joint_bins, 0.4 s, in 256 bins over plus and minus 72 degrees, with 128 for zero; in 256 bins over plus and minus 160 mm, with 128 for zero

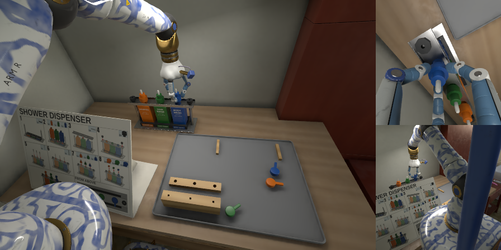R joints 8 52 -9 66 8 62 -138, 637 -129 162, 0 0 -100, -51 86 0, 30, tips 0 -23 146, 20 11 146, -20 11 146. Torso joints 573. Base. Camera 77 -324 538, 71 21 -68, 20 -98 -9

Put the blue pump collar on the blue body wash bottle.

128 128 128 128 128 127 128 27 128 128 128 128 128 128 128 128 128 128 128 128 128
